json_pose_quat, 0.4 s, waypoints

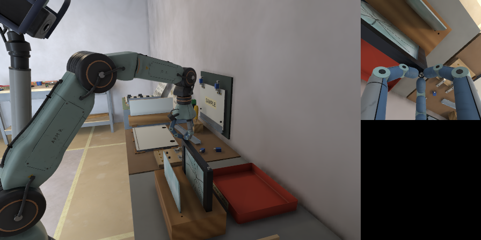R 481 245 1034, 0 0 -100, -17 99 0, 12, tips 0 -14 133, 12 7 133, -12 7 132. Base. Camera 239 -539 1374, 26 92 -30, 96 -28 -2
{"arm": {"position": [0.481, 0.245, 1.034], "rotation": [0.000, 0.085, -0.996, -0.002], "gripper": 0.012, "thumb": [0.000, -0.014, 0.133], "index": [0.012, 0.007, 0.133], "middle": [-0.012, 0.007, 0.132]}, "base": [0.000, 0.000, 0.000]}

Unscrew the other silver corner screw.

{"arm": {"rotation": [0.003, -0.360, -0.933, -0.003], "index": [0.013, 0.007, 0.133]}}
